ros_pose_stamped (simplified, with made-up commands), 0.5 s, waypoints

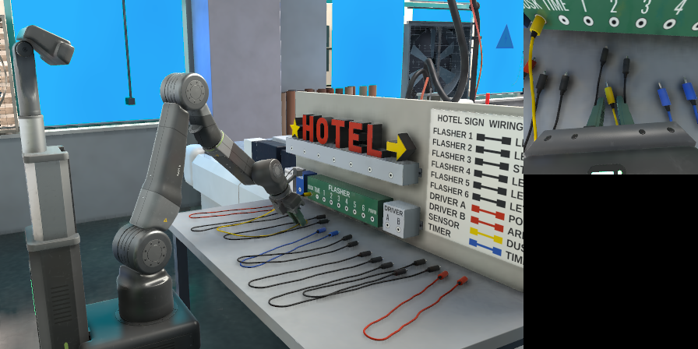R 604 99 878, 56 11 -82, 19 -98 0, 21. Base. Camera -210 -1261 1383, 44 87 -21, 89 -45 -2
pose: {position: {x: 0.6038, y: 0.0990, z: 0.8775}, orientation: {x: -0.950, y: -0.089, z: -0.299, w: 0.029}}
gripper: {position: 0.0215}
base: {forward: 0.0000, left: 0.0000, turn_left: 0.000}

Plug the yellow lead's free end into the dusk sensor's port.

pose: {position: {x: 0.6085, y: 0.0994, z: 0.8775}, orientation: {x: -0.947, y: -0.119, z: -0.297, w: 0.038}}
base: {forward: 0.0002, left: 0.0002, turn_left: 0.000}
